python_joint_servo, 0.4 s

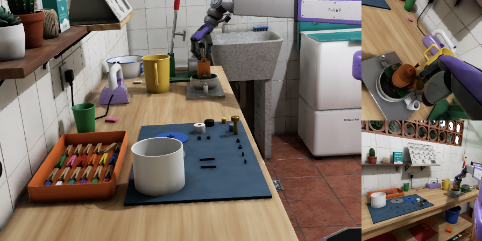R joints 77 91 274 31 -79 -71, 317 -736 147, -7 1 -100, 99 -15 -7, 20, tips 16 29 122, 24 63 123, 6 63 123, -9 32 79, -18 32 70. Torso joints 687. Base. Camera 1371 894 513, -47 -82 -32, -86 51 -6
arm.servo_j([1.345, 1.583, 0.274, 0.541, -1.377, -1.243])
arm.gripper.move(0.020)
arm.move_thumb(0.016, 0.029, 0.122)
arm.move_index(0.024, 0.063, 0.123)
arm.move_middle(0.006, 0.063, 0.123)
arm.move_ring(-0.009, 0.032, 0.079)
arm.move_little(-0.018, 0.032, 0.070)
torso.move(0.687)
base.move(0.000, 0.000, 0.000)

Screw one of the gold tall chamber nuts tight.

arm.servo_j([1.277, 1.584, 0.211, 0.174, -1.034, -0.324])
arm.gripper.move(0.002)
arm.move_thumb(0.018, 0.048, 0.116)
arm.move_index(0.022, 0.056, 0.121)
arm.move_middle(0.006, 0.053, 0.120)
arm.move_ring(-0.009, 0.031, 0.075)
arm.move_little(-0.017, 0.031, 0.066)
